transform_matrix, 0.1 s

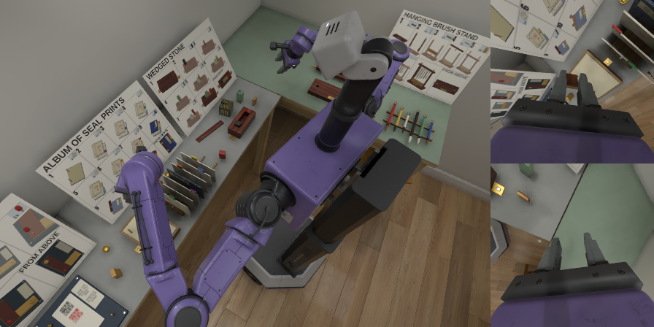R 459 -340 172, 46 -11 -88, 73 -52 44, 44. L 379 449 202, 35 24 -91, -70 -57 -42, 24. Base. Camera -43 462 949, 31 -39 -87, -72 -69 5
right matrix: 0.507 0.731 0.457 0.459 0.848 -0.519 -0.109 -0.340 0.158 0.443 -0.883 0.172; gripper: 0.044
left matrix: 0.619 -0.704 0.348 0.379 -0.784 -0.574 0.235 0.449 0.034 -0.419 -0.907 0.202; gripper: 0.024
base: 0.000 0.000 0.000

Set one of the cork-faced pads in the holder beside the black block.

right matrix: 0.506 0.731 0.458 0.459 0.848 -0.519 -0.108 -0.340 0.159 0.443 -0.882 0.172
left matrix: 0.559 -0.715 0.420 0.387 -0.822 -0.544 0.168 0.374 0.109 -0.439 -0.892 0.201; gripper: 0.015
